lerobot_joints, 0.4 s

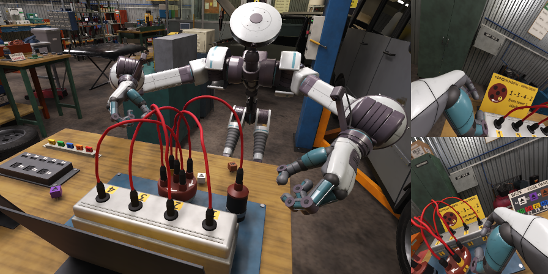R joints 102 59 -46 105 68 -57 81, 862 -249 220, 29 73 -62, 93 -37 0, 17, tips 24 32 133, 26 85 135, 9 54 93. L joints 117 36 -58 63 87 -50 50, 1057 180 224, 16 -80 -58, -98 -21 2, 17, tips 24 -32 133, 26 -84 135, 9 -54 92. Torso joints 281. Base. Camera 1450 140 536, -85 -25 -47, -29 96 2
{"right_j1.pos": 101.6, "right_j2.pos": 59.1, "right_j3.pos": -45.8, "right_j4.pos": 105.0, "right_j5.pos": 67.7, "right_j6.pos": -56.7, "right_j7.pos": 80.7, "right_grip.pos": 14, "right_thumb_x.pos": 24.4, "right_thumb_y.pos": 31.7, "right_thumb_z.pos": 133.4, "right_index_x.pos": 25.7, "right_index_y.pos": 84.5, "right_index_z.pos": 135.3, "right_middle_x.pos": 8.8, "right_middle_y.pos": 54.0, "right_middle_z.pos": 92.6, "left_j1.pos": 117.1, "left_j2.pos": 35.9, "left_j3.pos": -58.4, "left_j4.pos": 62.7, "left_j5.pos": 87.2, "left_j6.pos": -49.8, "left_j7.pos": 50.2, "left_grip.pos": 14, "left_thumb_x.pos": 24.3, "left_thumb_y.pos": -31.7, "left_thumb_z.pos": 133.5, "left_index_x.pos": 25.7, "left_index_y.pos": -84.3, "left_index_z.pos": 135.0, "left_middle_x.pos": 8.9, "left_middle_y.pos": -54.2, "left_middle_z.pos": 92.5, "t1.pos": 280.8, "forward.pos": 0.0, "left.pos": 0.0, "turn_left.pos": 0.0}

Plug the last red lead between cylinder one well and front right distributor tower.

{"done": true}
